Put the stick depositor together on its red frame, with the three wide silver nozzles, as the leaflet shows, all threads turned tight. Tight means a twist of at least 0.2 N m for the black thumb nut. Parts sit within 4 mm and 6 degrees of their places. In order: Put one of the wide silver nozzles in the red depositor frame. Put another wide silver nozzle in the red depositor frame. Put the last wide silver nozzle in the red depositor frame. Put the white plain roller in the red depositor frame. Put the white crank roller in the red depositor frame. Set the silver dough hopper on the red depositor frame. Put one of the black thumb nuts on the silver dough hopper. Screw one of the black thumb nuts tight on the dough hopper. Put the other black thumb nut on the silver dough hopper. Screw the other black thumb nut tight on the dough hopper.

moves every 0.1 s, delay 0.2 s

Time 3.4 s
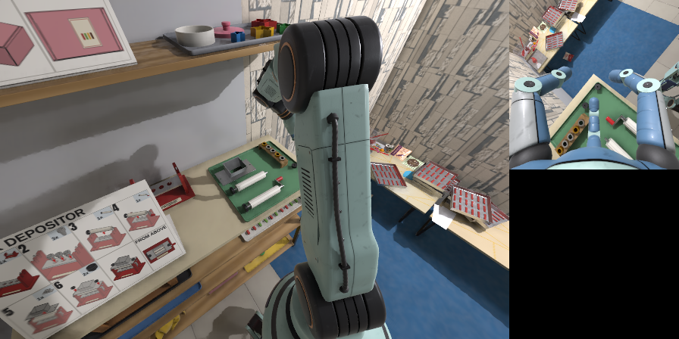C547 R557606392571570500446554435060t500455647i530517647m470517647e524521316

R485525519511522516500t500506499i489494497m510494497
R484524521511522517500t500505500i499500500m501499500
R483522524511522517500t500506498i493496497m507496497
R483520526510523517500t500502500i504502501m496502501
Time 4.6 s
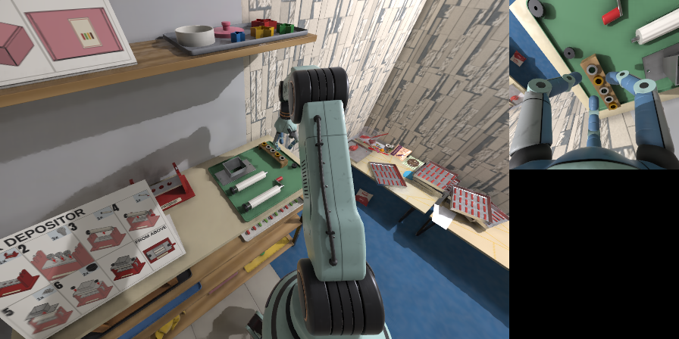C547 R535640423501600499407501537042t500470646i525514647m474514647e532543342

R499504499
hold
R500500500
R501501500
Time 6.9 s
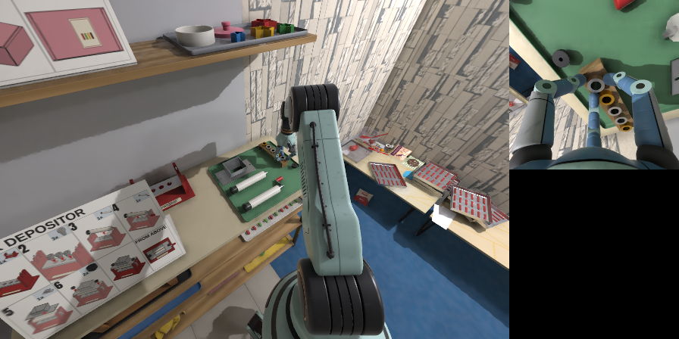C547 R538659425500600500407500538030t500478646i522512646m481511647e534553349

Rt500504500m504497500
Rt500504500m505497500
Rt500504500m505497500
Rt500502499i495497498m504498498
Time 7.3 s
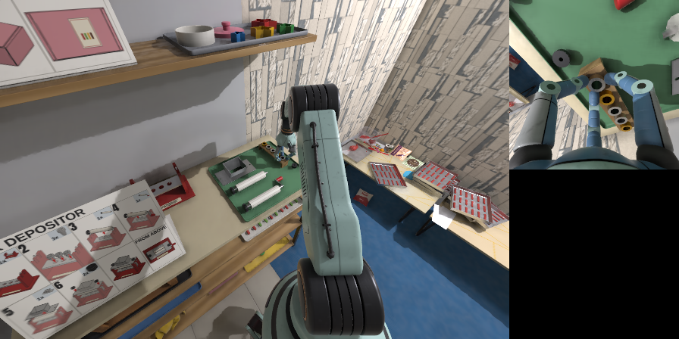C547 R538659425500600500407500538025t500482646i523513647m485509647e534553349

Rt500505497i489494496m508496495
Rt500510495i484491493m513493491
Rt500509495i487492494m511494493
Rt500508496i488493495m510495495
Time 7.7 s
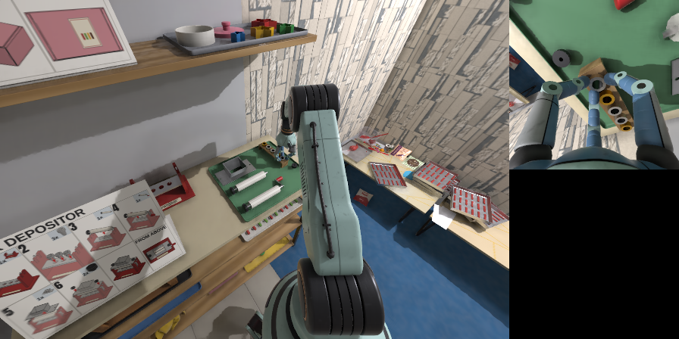C547 R538659425500600500407500538021t500484646i522513646m487507646e534553349

hold
R500498500
R500490500
R499480499
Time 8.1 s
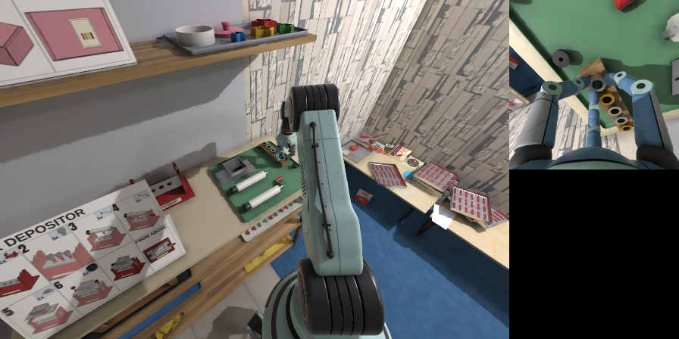C547 R538659425500600500407500538020t500485646i522513646m488507646e534553349

R492472494502499500500
R482470487505497501500
R467477477510493502500
R454487468514491502500i489491495m509497496
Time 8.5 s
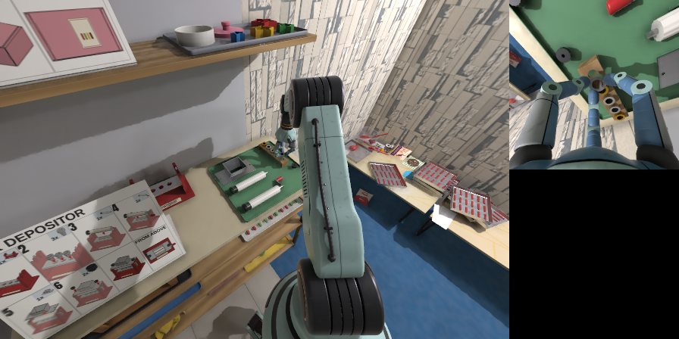C547 R536650423500600503407499537020t500485646i521513646m488506646e533548346

R449491465514491502500
R448492465513490502500t500509496i487490494m511496494
R448493466510490502500t500510495i485490492m513495493
R447493467506490502500t500509496i487491493m511496494
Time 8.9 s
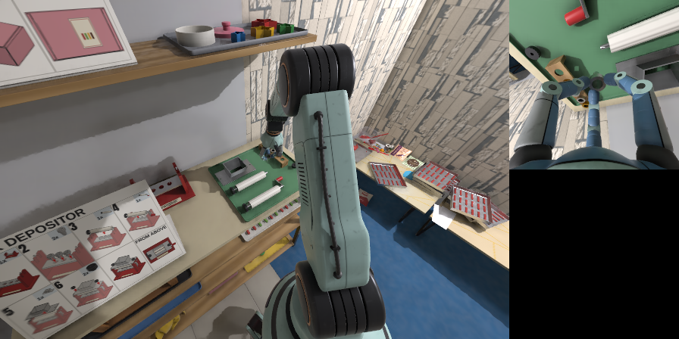C547 R516643411495597522403490523020t500485646i522513646m488507646e526531330

R446494469503490501500t500510496i485490493m512495494
R446495470501490501500t500511495i483489492m513494493
R446495470500489501500t500510495i485490493m512495494
R445494470499489501500t500511494i483489492m513495493
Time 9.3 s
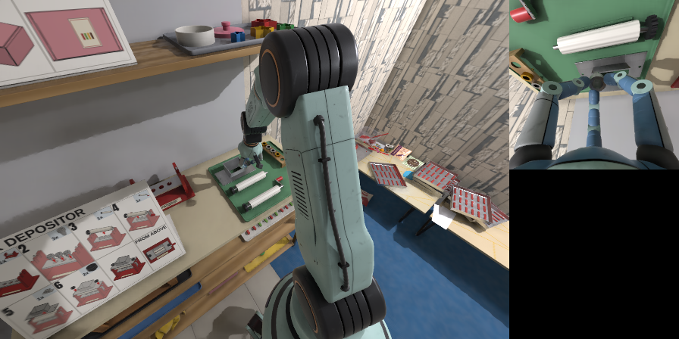C547 R492640397490595530401487507019t500485646i522512646m489506645e518523317

R446494470499490501500
R445494471499490502500
R446495471499489502500i484489492
R446495471499489502500
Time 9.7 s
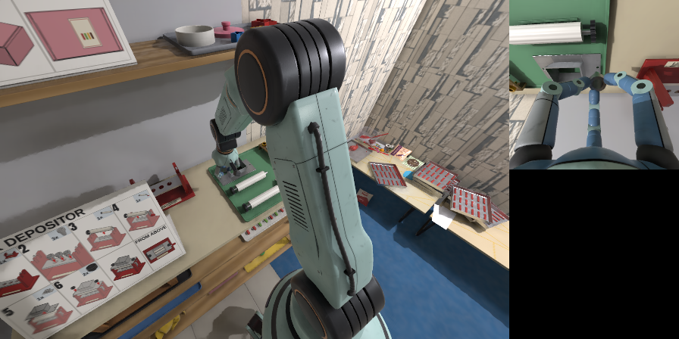C547 R468638383484595528401486492019t500485645i522512646m489507645e511521310

R445495471499490502500
R444495472499490501500
R443495477498490499500
R440496483496490497500
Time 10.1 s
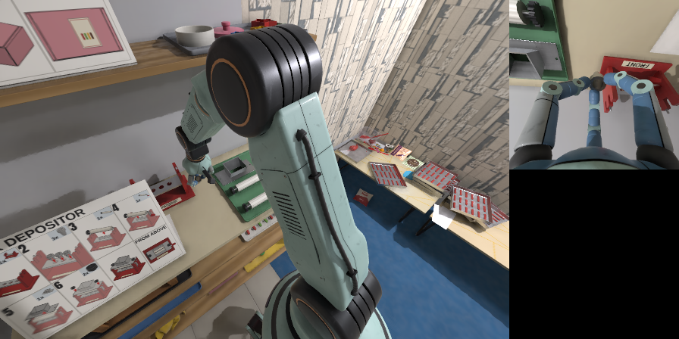C547 R443636370478595524404484477019t500485645i522512646m489507645e504522306

R438497494493491493500t501508496i486490493m510496495
R438498504491492490500t501510495i484489492m512495494
R447500510491494490500t501511495i482488491m512494493
R460500512492496491500t501511495i482489491
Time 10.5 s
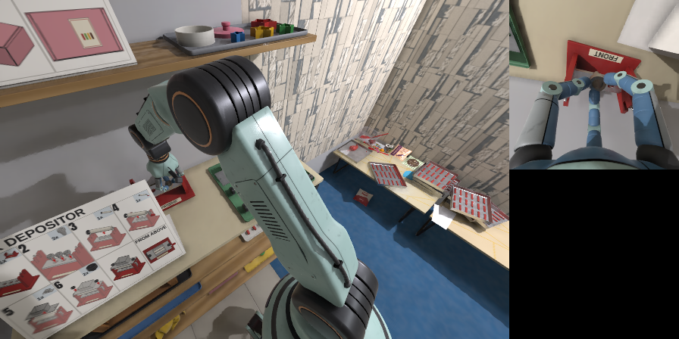C547 R420634364482597516407488466019t500485645i522512646m489507645e491530307

R467501511493497492500t501511495
R477507508495497494500
R487512505497498496500
R494507503t501509496i485490493m509496496
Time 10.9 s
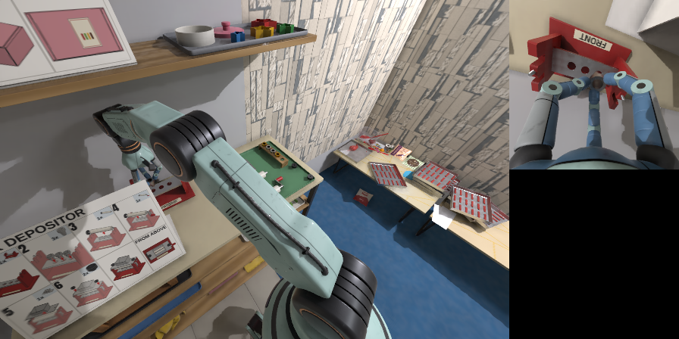C547 R400634368498600502409499459019t500485646i522512646m489507645e473554316

Rt501507496i487492494m506498497
R501500501t501507497i486491494
Rt501507496i486491493
R500499501t501507497
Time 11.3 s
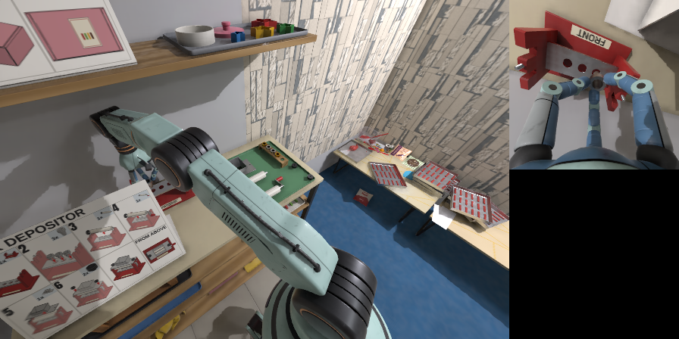C547 R398637369500600500409500458020t500485646i522512646m488507646e468564319

R499492500
R498486501
R493492505
R488503509
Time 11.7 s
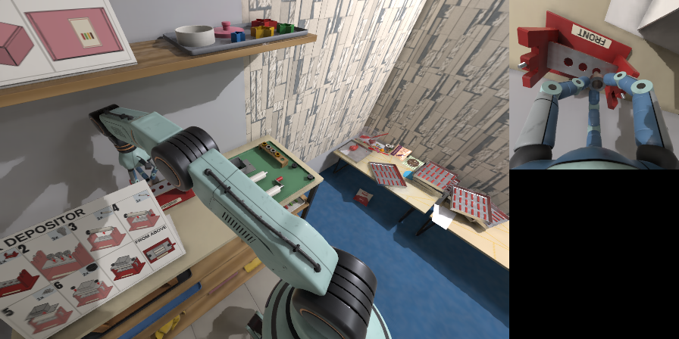C547 R398635369500600500409500458020t500484646i521512646m488507646e468564319

R490512507499500500500t501509496i486490493m508498497
R497514503t501510495i485489492m510497495
R500508501t501509496i486490493m508498497
Rt501508496m507498497
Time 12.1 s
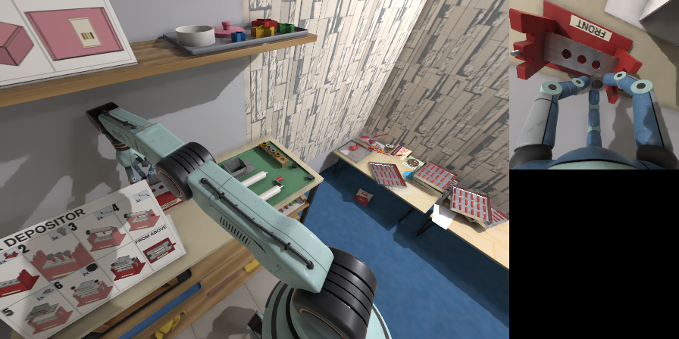C547 R395636371500600499409500458020t500484646i521512646m488507646e465576321

R500501500t501508497i487490494
Rt501508496
hold
R500501499
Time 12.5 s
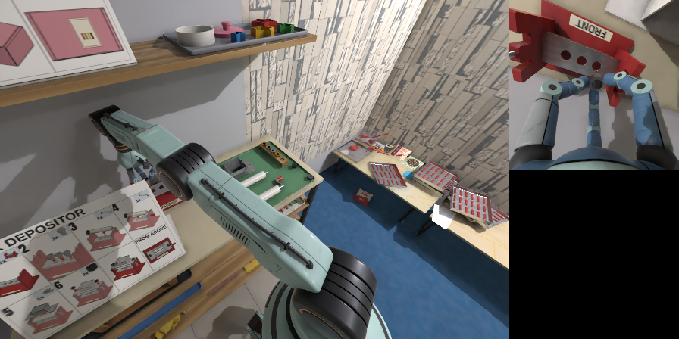C547 R394638372500600499409500458020t500484646i521512646m488507646e465576321

R500508498501498500500
R499517498501495500500
R499520499
R500520499500498500500
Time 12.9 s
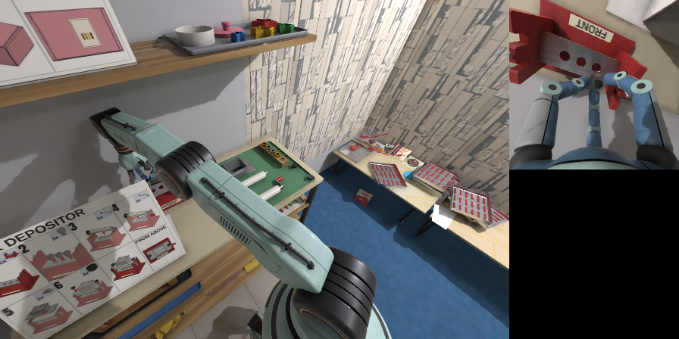C547 R394640371500600500410500456020t500485645i522512646m488507646e465575321

R500518500
R500516500
R500514500
R500511500
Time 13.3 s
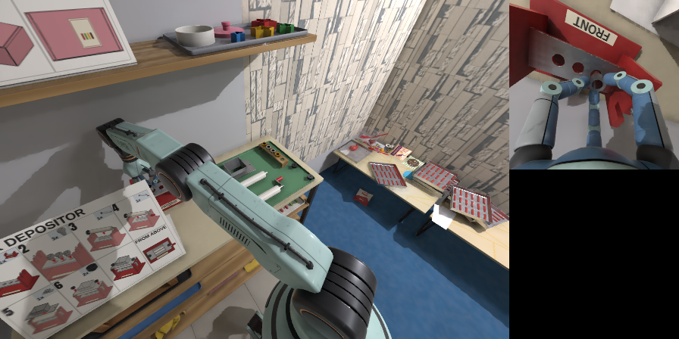C547 R394649371500600500411500454020t500485645i522512646m488507646e464576321

R500507500
hold
R500500500
hold
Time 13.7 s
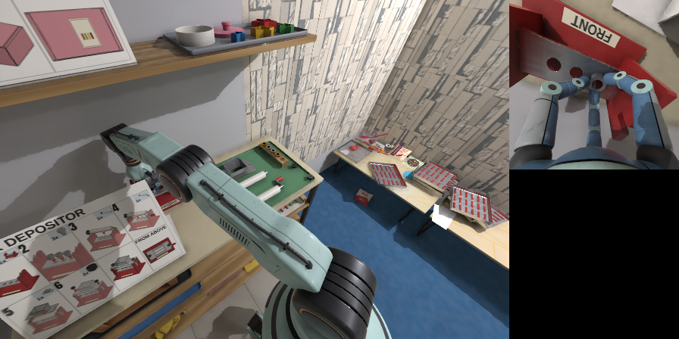C547 R394653371500600500411500454020t500485646i522512646m488507646e464578321

Rt501506498i489493495m505498498
Rt500502499i496497498m502499499
Rt500499500i501500500m499501500
Rt500497500i503501500m497502500
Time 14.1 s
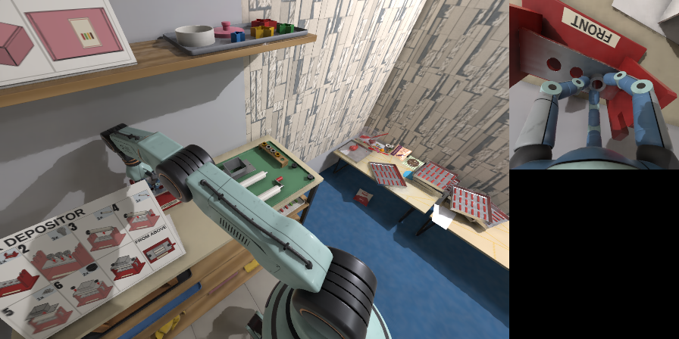C547 R394653371500600500411500454020t500484646i522512646m488507646e464577321

Rt500495500i504502500m496503500
Rt500490500i506504500m490506500
Ri504503500
Ri500501500
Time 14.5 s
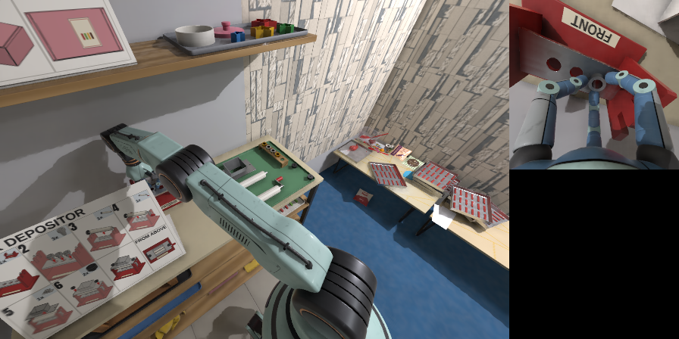C547 R394653371500600500411500454028t500480646i525514646m485509646e464577321

Ri496498500
hold
R500500499t500500501
hold
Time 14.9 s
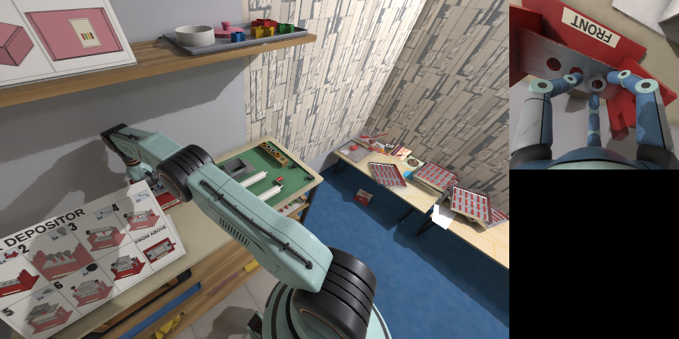C547 R394653371500600500411500454040t500473646i526515646m477513646e464577321

R501500499
R501500499m500500501
hold
hold
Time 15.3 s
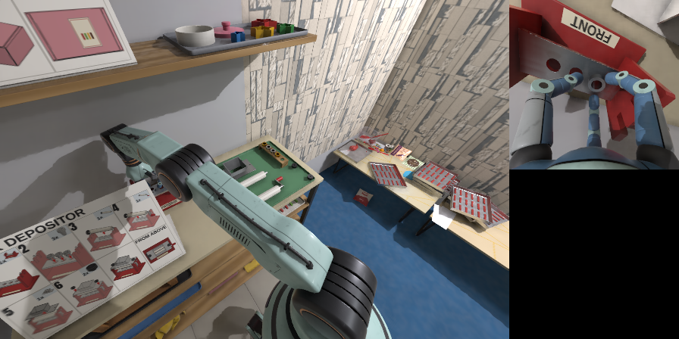C547 R394653371500600500411500454038t500473647i524514646m477513646e464577321

R500490499t500498500i502501500m498501500
R500479499m497502500
R500467500m498501500
R502463500
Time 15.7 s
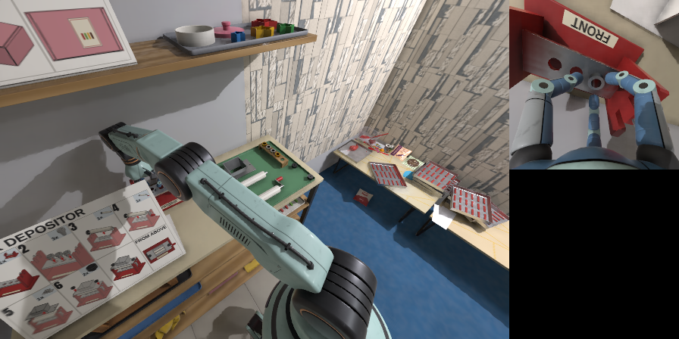C547 R395651370500600500411500454039t500473647i524514646m476513647e465575320

R509470498502501502500
R518481495504502505500
R523485493505503506500
R528489493506503507500
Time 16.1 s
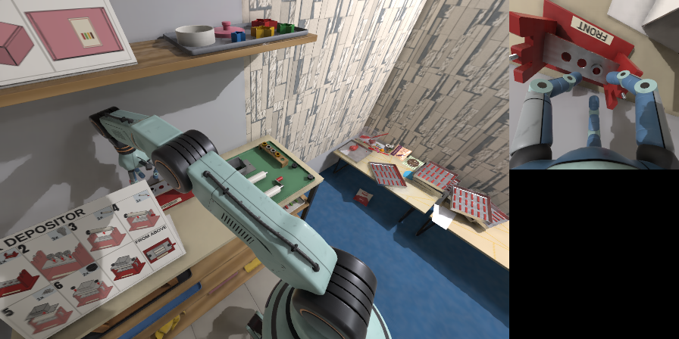C547 R396638370499600501411500454043t500471647i526515646m474515647e468566319

R536495493508504510500
R545500492508505512500
R553502497508507510500
R557504506506509508500
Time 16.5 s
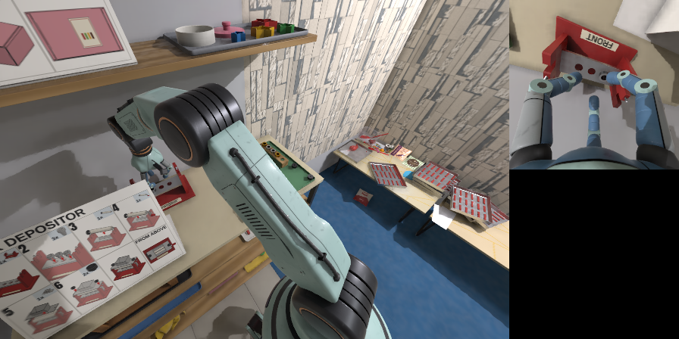C547 R410633367484598513409491459043t500471647i526515646m474515647e482540312

R556506517504510505500
R554506527502510501500
R552507532500510499500
R551506534500511499500
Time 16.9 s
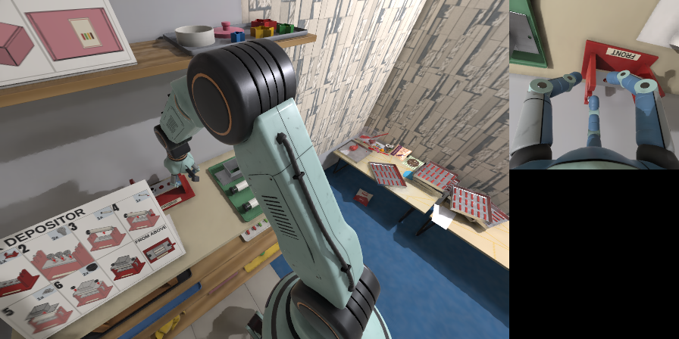C547 R434634372476594524406484470043t500471647i526515646m474515647e498525307

R550506534500511499500
R549506533500510499500
R549507534500510499500
R549506534501511499500
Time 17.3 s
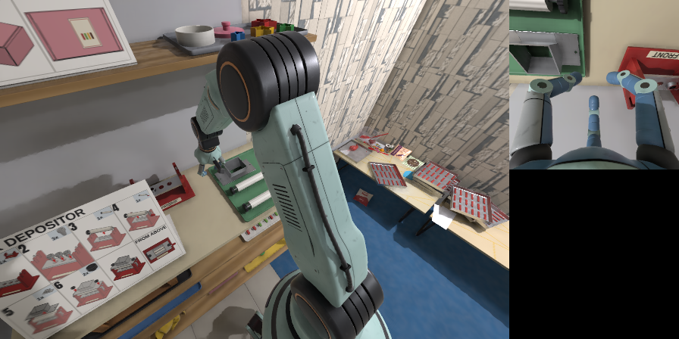C547 R457637387480594527402484485043t500471647i526515646m474515647e506524312

R549506534501511499500
R550506534501511499500
R550507535500511499500
R549507535498510499500
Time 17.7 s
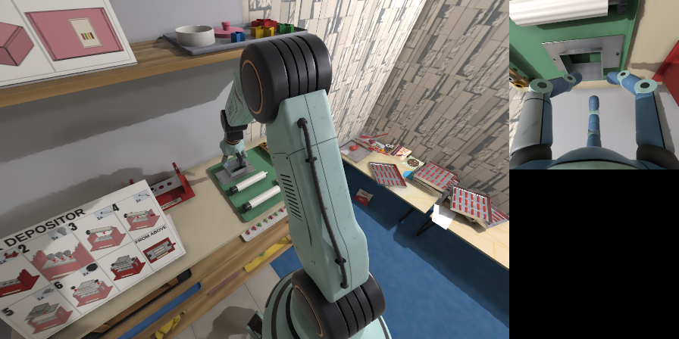C547 R479640403486594531401485501043t500471647i526515646m474515647e512526319

R548507536495510499500
R549507537492511498500
R547507538489510498500
R547508540487510497500
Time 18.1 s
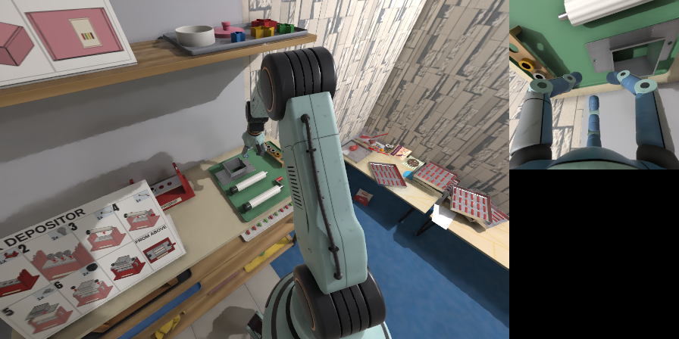C547 R501643418491596527402486517043t500471647i526515646m474515647e518532329

R544508538486510497500
R540508535487509497500
R528510525491506497500
R515513513495503498500
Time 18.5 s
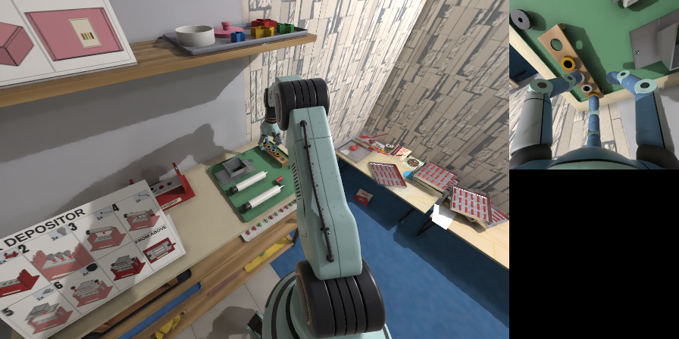C547 R521646434498600507406495534043t500471647i526515646m474515647e526550346

R505510505
R501504502500501500500
hold
hold
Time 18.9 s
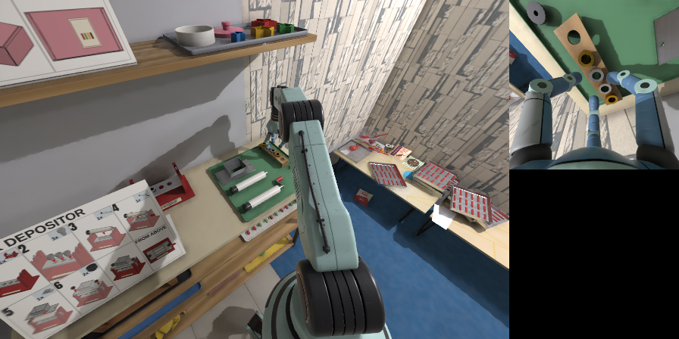C547 R528651439500600500408500538043t500471647i526515646m474515647e530565355

R500509500500499500500
R500518501500498500500
R500520501
R500516501
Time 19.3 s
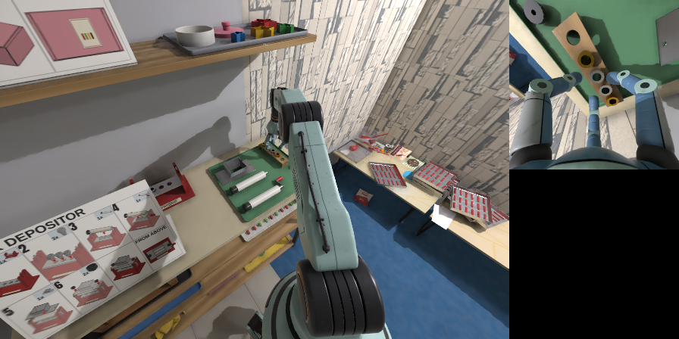C547 R528653439500600500407500538043t500471647i526515646m474515647e530566355

R500509500
hold
hold
Rt500506500i496498500m505497500
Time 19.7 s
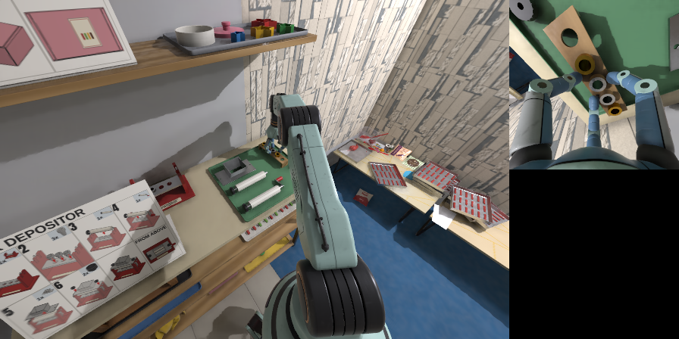C547 R528659439500600500407500537043t500471647i526515646m474515647e530570357

hold
Rt500506500
Rt500506500i496498500m505497500
Rt500506500i496497500m505497500
Rt500506500i501500500m505497500
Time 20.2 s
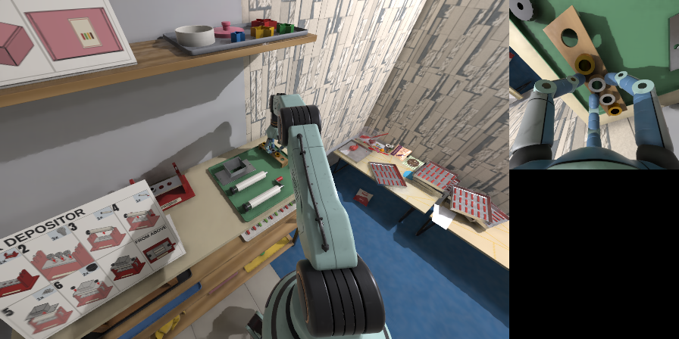C547 R528659439500600500407500537033t500476647i523513646m479512647e530570356

Rt500506500i501500500m505497500
Rt500504500m505497500
Rt500500499m505497500
Rt500504498i496498498m504498498
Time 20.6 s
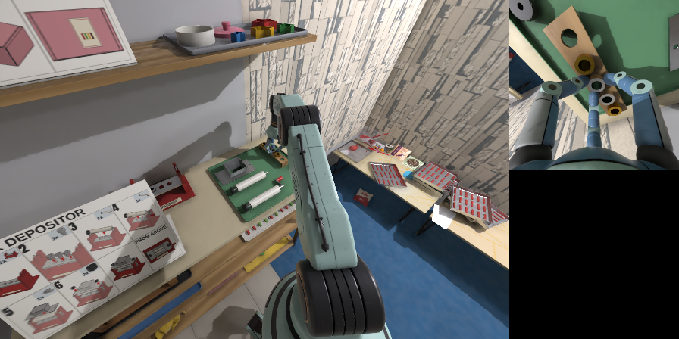C547 R528659439500600500407500537025t500483647i522513647m484509647e530570356

Rt500509496i489494496m509495495
Rt500514494i483490492m514493491
Rt500511495m513493492
Rt500508496i487492494m511495494
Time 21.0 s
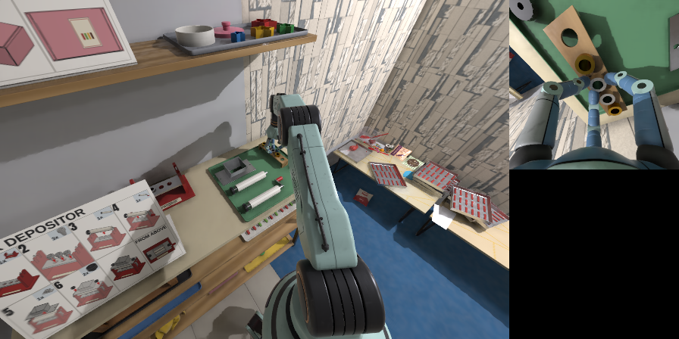C547 R528659439500600500407500537022t500485646i523513647m486507647e530570356

R500498500m510495495
R500489500
R499479499501500500500
R491471494503500501500
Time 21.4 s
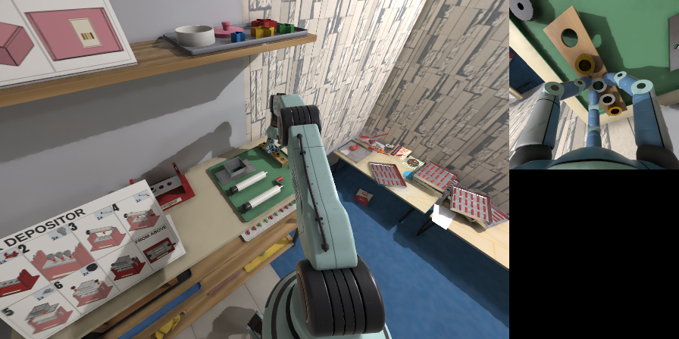C547 R528659439500600500407500537020t500486646i522513646m487507646e530570356

R481469487506501502500
R465475477511501503500
R452484469514501504500i486491494m512496494
R448488464514501504500
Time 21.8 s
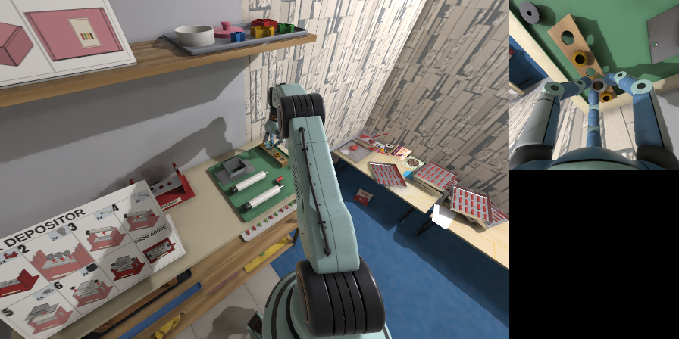C547 R523647437498600505407496538020t500486646i522513646m487507646e528558351

R448489462513501504500t500510495i485490493m513495493
R450490461509501504500t500511495i483490492m515494492
R451492460505501503500t500508497i487492495m511496495
R452493459501500503500
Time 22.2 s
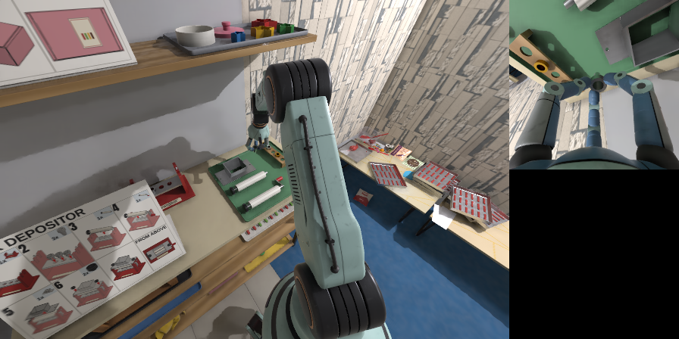C547 R501641423493596526409483537020t500487646i522512646m487507646e519536333

R454493458498500503500i486492494
R454494456496500502500t501509496i484491493m512494494
R454494456495500502500t501510495i482490492m514493493
R454494457495501502500t501511494i481490491m515493491
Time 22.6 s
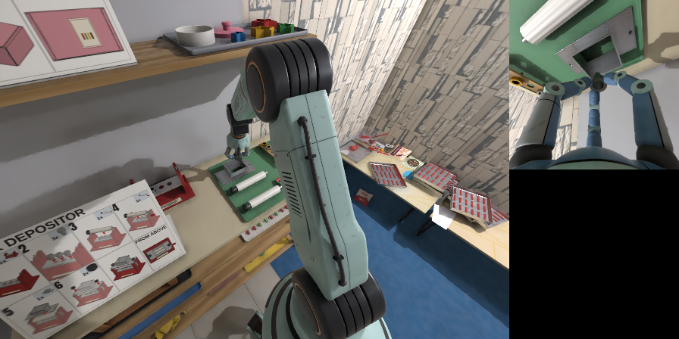C547 R480637405488595530410477537020t500487646i523512647m487508646e513527320

R455494457495501502500t501511494
R454494456495500502500t501511494
R453494457494500501500i482490491
R450495462493500500500
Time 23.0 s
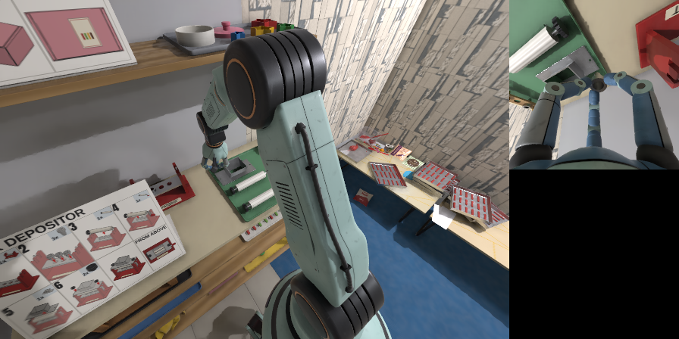C547 R459635386486596525411477539019t500487646i522513647m487507646e507523311

R447496472493500499500
R442499492492500497500
R441502511490500494500
R448504523491500492500
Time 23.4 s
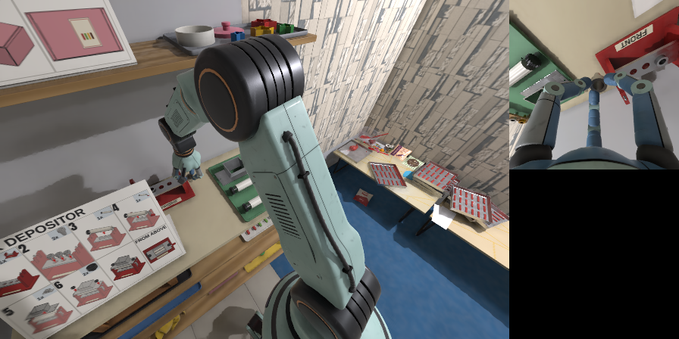C547 R437633369486598516411480541019t500487646i522513647m487507646e499525307

R458505528493500493500
R470508522495500495500
R483512514497500497500
R492510507
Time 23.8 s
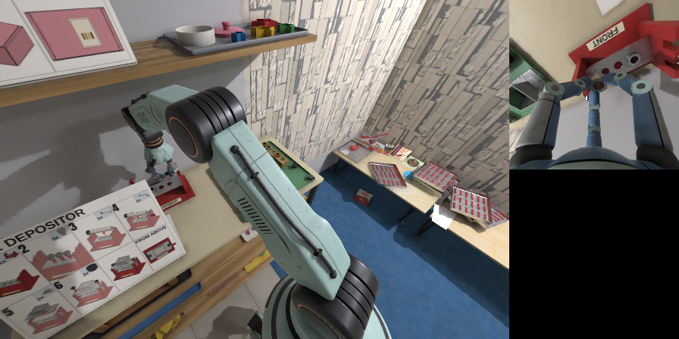C547 R415634376497600503410496543019t500487646i522513647m487507646e481547319

R498505503500500500500t501508496i485490492m513496493
Rt501506497i487492494m510497495
Rt501506497
Rt501507497i484491492
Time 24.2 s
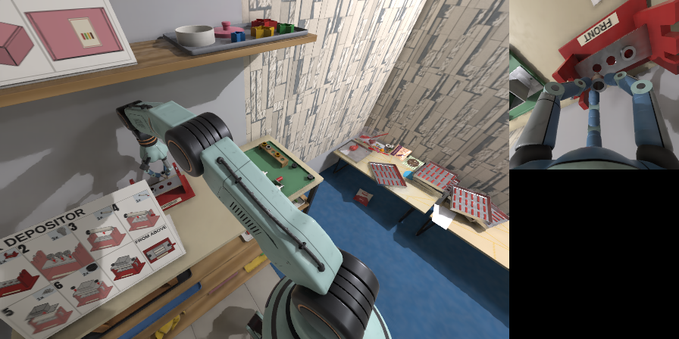C547 R410638379500600500410500543019t500487646i522513647m487508646e475559323

R499506501t501507497
R499514502499500501500
R499520502
R499521501
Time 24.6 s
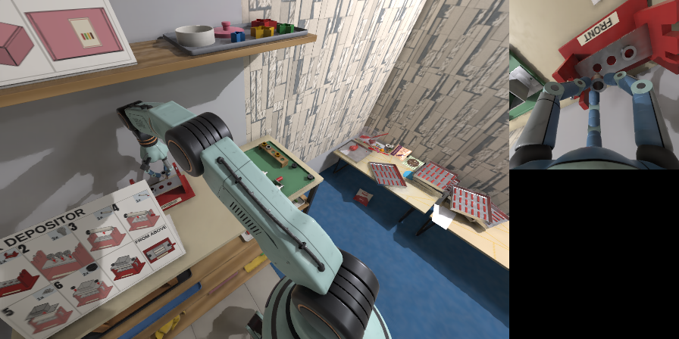C547 R410638379500600501410500543020t500486646i522512646m487508646e475559323

R500519500
R500517500
R500515500
R500513500
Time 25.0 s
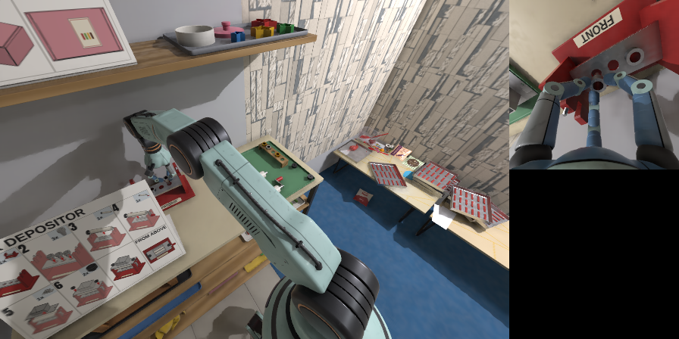C547 R410647380499600500410500543020t500486646i522512646m487508646e474563325

R500509500
Rt501508497i484492493m511497495
Rt501507497i485492493m510497496
Rt501508496i484492492m511497495
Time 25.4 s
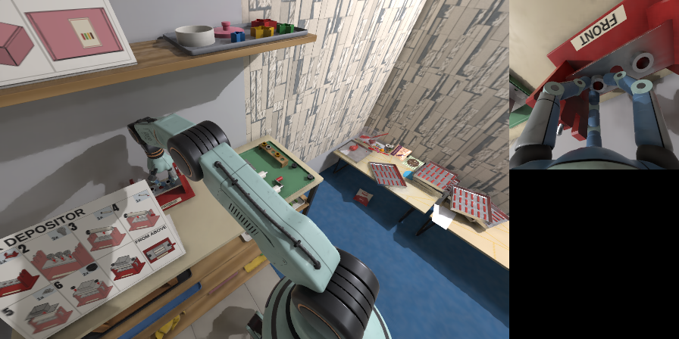C547 R410652380499600500410500543020t500486646i522512646m487508646e473565325

Rt501509495i483491492m512496494
Rt501504498i492496497m506498497
Rt500499500i501500500m499500500
Rt500497500i502501500m498501500
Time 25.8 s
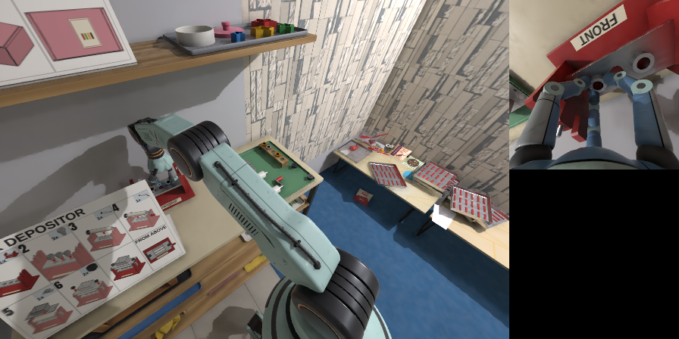C547 R410653380499600500410500543020t500486646i522512646m487508646e473565325

Rt500496500i503502500m496503500
Rt500488500i507505500m491506500
Ri507505500
Rt500492500i503502500
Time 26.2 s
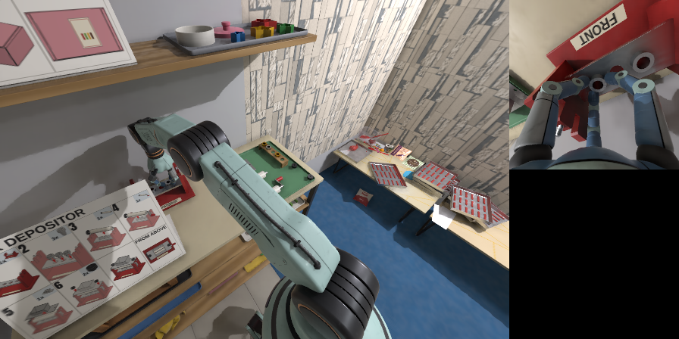C547 R410653380499600500410499543025t500483646i524513646m485508646e473565325

Rt500498500i497499500
Ri494496500
R499500499
Ri497498500
